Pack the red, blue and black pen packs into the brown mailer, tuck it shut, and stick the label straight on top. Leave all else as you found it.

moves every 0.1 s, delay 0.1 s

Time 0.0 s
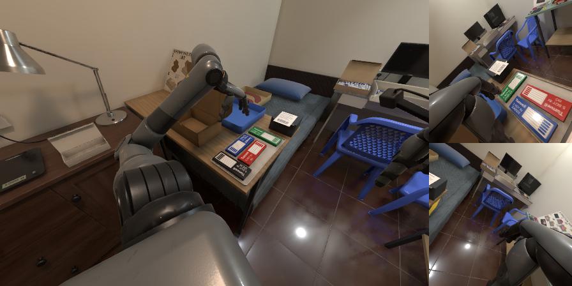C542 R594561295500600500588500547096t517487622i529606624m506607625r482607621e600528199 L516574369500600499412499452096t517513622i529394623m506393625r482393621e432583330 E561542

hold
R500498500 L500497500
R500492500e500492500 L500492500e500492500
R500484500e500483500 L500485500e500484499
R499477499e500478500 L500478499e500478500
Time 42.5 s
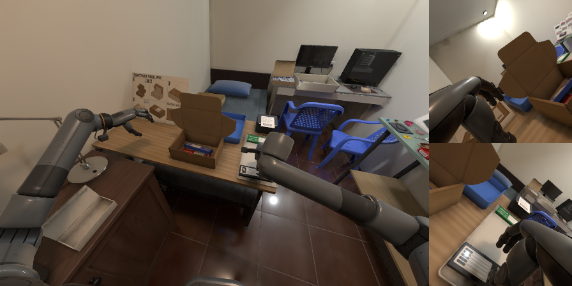C542 R546620350500600500527500596043t517517623i526577624m506577624r485577621e607588267 L417599384535585540444553436066t517494624i527412625m506412624r484412621e387594266 E505542

R500509499t500491500m500509500r499509500
R500512498i501506500
R500514498500501500500
R500514498
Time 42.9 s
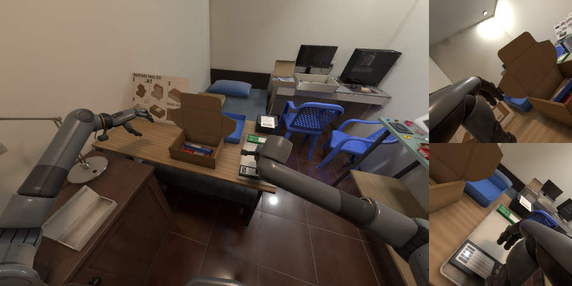C542 R546624349500600500527500596062t517508624i527586624m506586624r484586621e607590265 L417599384535585540444553436066t517494624i527412625m506412624r484412621e387594266 E505542

R499513498
R499512498
R500512498
R500515499
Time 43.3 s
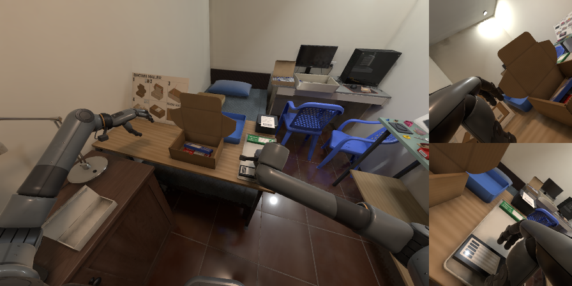C542 R545629348500600500528500596063t517507624i527586624m506587624r484587621e607591264 L417599384535585540444553436066t517494624i527412625m506412624r484412621e387594266 E505542

R500516500
R500511500
hold
hold
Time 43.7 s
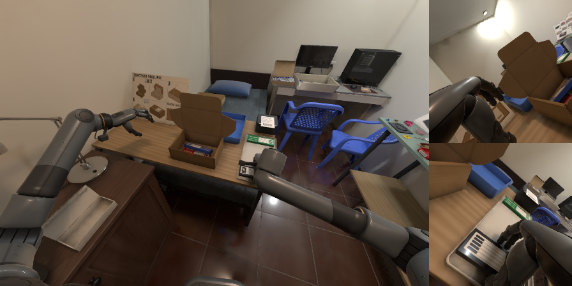C542 R545634348500600500528500596062t517508624i527586624m506587624r484587621e606593263 L417599384535585540444553436066t517494624i527412625m506412624r484412621e387594266 E505542

Rt500505500i499495500m500496500r500496500
Rt500506500i499494500m500495500r500495500
Rt500506500i499494500r500495500
Rt500499500i499495500m500495500r500495500
Rt500499500i500500501m500495500r500499500
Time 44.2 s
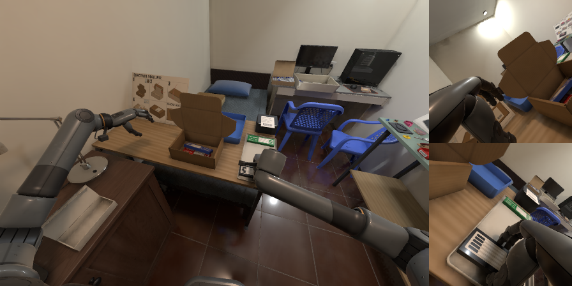C542 R545634348500600500528500596054t517512624i527581624m506583624r484582621e606593263 L417599384535585540444553436066t517494624i527412625m506412624r484412621e387594266 E505542

Ri500501500m500495500r500501500
Rt500505500i500499500m500501500r500499500
Rt501511500i500495500m500501500
Rt501516499i499492500m500499500
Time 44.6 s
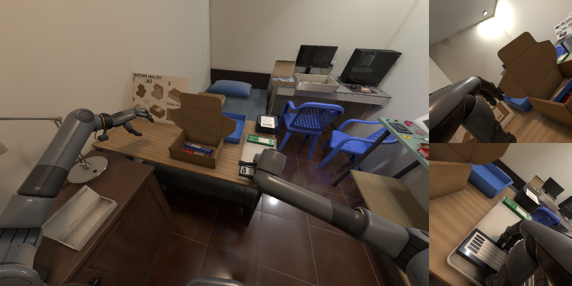C542 R545634348500600500528500596053t517511624i527580625m506581624r484581621e606593263 L417599384535585540444553436066t517494624i527412625m506412624r484412621e387594266 E505542

Rt501514499m500497500r500498500
R500497500i499491499m500495499
R500485500
R500472500e503489507
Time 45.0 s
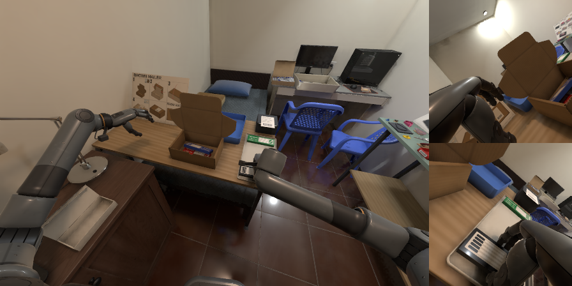C542 R545632348500600500528500596051t517512624i527580625m506580624r484581621e606592263 L417599384535585540444553436066t517494624i527412625m506412624r484412621e387594266 E505542

R500464500e504486509
R500466500
R500481500
R500494500
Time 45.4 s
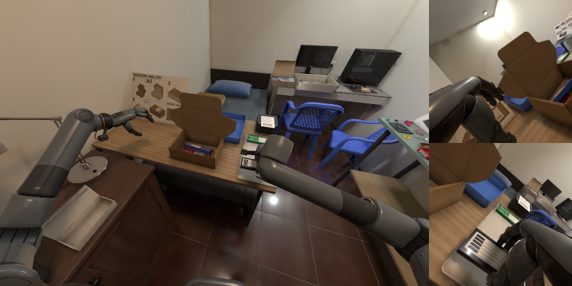C542 R545619348500600500528500596051t517512624i527579625m506580624r484581621e607588266 L417599384535585540444553436066t517494624i527412625m506412624r484412621e387594266 E505542

hold
hold
R486494510
R472488521500501499500
R464485528
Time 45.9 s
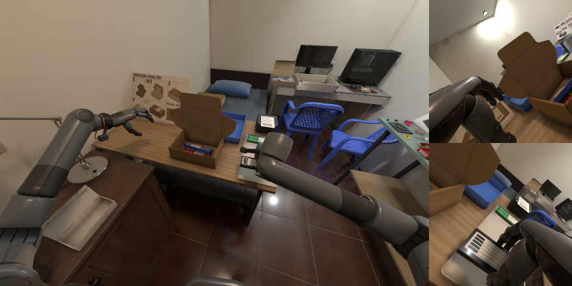C542 R541617351500600500528500596051t517512624i527579625m506580624r484581621e602588273 L417598384535585540444553436066t517494624i527412625m506412624r484412621e386594266 E505542

R460484530500501500500 L500499501500500499500
R457486528 L505489504503501496500
R456488525501501500500e460489533 L511479509507503493500
R453493522501501500500 L514475511508503492500
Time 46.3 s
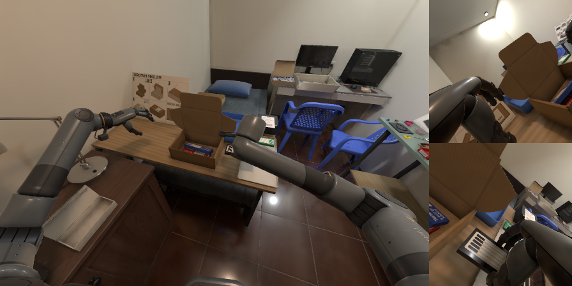C542 R524611363500600499530501596051t517512624i527579625m506580624r484581621e585586289 L419595386538582542446557438066t517494624i527412625m506412624r484412621e389594268 E505542

R451497520 L514475512508503492500
R449499518501501500500 L513475512508503492500
R449499517t500514498r500498500 L514474511508503491500
R450500517501501501500 L514474511508503491500
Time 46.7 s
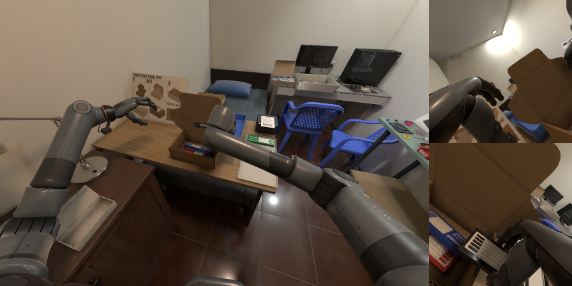C542 R502610372501600499531500595051t517512624i527579625m506580624r484581621e564582298 L425584391550571549451570448066t517494624i527412625m506412624r484412621e393595274 E505542

R450501517e451484510 L514475512508503492500
R452505518e449482507 L514475512508503492500
R457512519e449485502 L515474512508503492500
R474528514 L514475512508503492500
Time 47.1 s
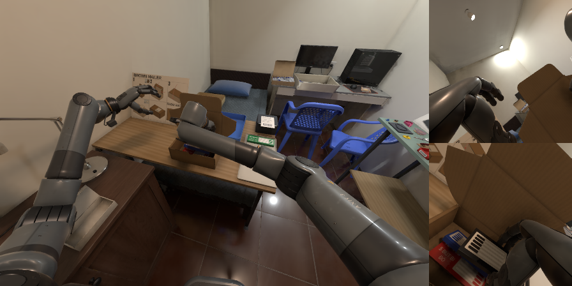C542 R483611379500600499532500595051t516512624i526579625m506580624r484581621e547576301 L431574396559560554457580458066t517494624i527412625m506412624r484412621e398596280 E505542

R491540507 L514475512508503491500
R500536501 L516475512508503491500
R501523497t501510499i500494499m500497500 L516475512508503492500
R500511496t500503500i500498500m500499500r500499500 L515475511508502492500
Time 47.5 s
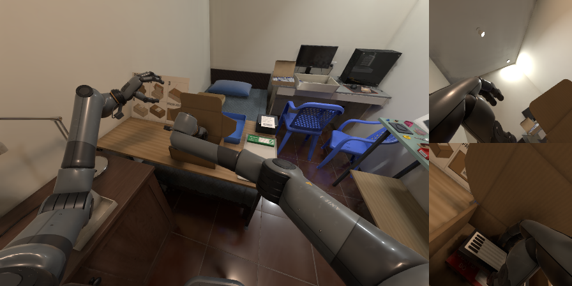C542 R476625382500600500532500595051t516512624i526579625m506580624r484581621e537579298 L439561402570543557468590472066t517494624i527412625m506412624r484412621e407594290 E505542

R499504498t500499500i500501500m500501500r500501500 L512477510508502492500
Rt500499500i500501500m500502500r500502500 L508486507505502495500
Rt500499500i500502500m500502500r500503500
Rt500498500i500503500m500503500r500503500
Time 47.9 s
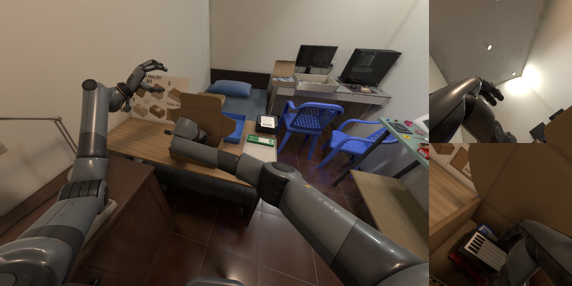C542 R475627382500600500532500595055t516510624i527581625m506582624r484582621e537579298 L443552406575531558475595481066t517494624i527412625m506412624r484412621e412591295 E505542

Rt500495500i501507500m500505500r500505500
Rm500505500r500505500
Rt501497500
R501497500 L503500500
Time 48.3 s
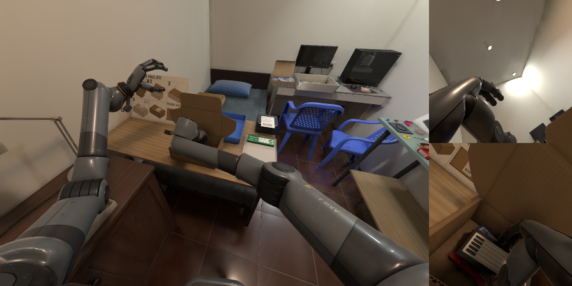C542 R476627382500600500532500595065t516506624i527587625m506587624r484588621e537579298 L443552406575531558475595481066t517494624i527412625m506412624r484412621e412592295 E505542

R501483497500499500500 L516497503
R504469494501498500500 L531495506
R515463489504497499500e530497506 L542493507
R528465485507497498500e543500505 L548494505
